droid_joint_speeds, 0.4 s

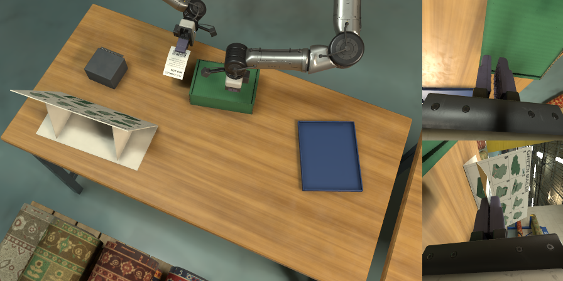R joints 45 41 -116 111 -57 -85 28, 399 -157 138, 98 16 -9, 9 2 100, 0. L joints 60 29 -87 99 62 -82 -3, 464 91 153, 0 0 -100, -97 -26 0, 9. Torso joints 499. Base. Camera 1174 362 1449, -35 -18 -92, -44 90 -1

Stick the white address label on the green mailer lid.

[-0.11, -0.52, 0.06, -0.15, 0.11, -0.12, -0.30, 1.00, 0.00, 0.00, 0.00, 0.00, 0.00, 0.00, 0.00, 0.90, 0.002, 0.000, 0.000, 0.000]
